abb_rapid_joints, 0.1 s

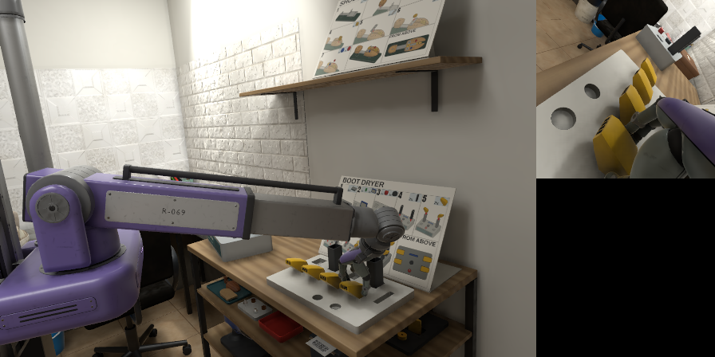R joints 8 77 203 34 -91 -124, 678 11 42, 10 3 -99, -34 94 -1, 38, tips 15 19 122, 24 73 123, 7 72 123, -8 31 78, -18 32 71. Torso joints 698. Camera 237 -778 529, 27 94 -19, 95 -29 -9
MoveAbsJ [8.1,77.1,202.9,34.4,-91.2,-123.6], vmax, fine, tool0;
g_MoveTo 38.0;
Set_thumb [15.3,19.5,122.3];
Set_index [24.0,72.5,123.0];
Set_middle [6.6,72.4,123.5];
Set_ring [-8.3,31.3,78.0];
Set_little [-18.2,32.0,70.7];
Set_torso [697.5];

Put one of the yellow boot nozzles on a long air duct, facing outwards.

g_MoveTo 21.4;
Set_thumb [16.3,30.5,119.3];
Set_index [23.0,64.5,122.0];
Set_middle [5.6,65.4,121.5];
Set_ring [-8.3,30.3,74.0];
Set_little [-16.2,31.0,66.7];
